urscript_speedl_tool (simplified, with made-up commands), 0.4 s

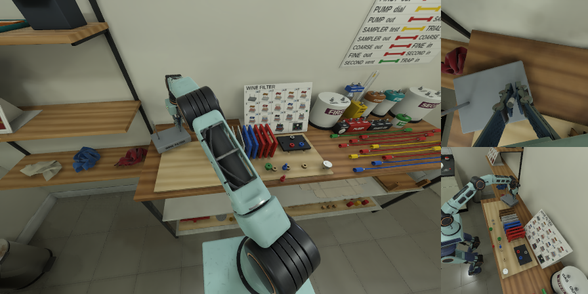R -247 541 696, -17 96 21, 83 3 55, 8. Base. Camera 639, 0 73 69, 100 0 0

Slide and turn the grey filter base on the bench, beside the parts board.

speedl(in_tool([0.003, 0.000, -0.004, 0.00, 0.00, 0.00]), a=5)
rq_move(255)
set_base([0.000, 0.000, 0.000])
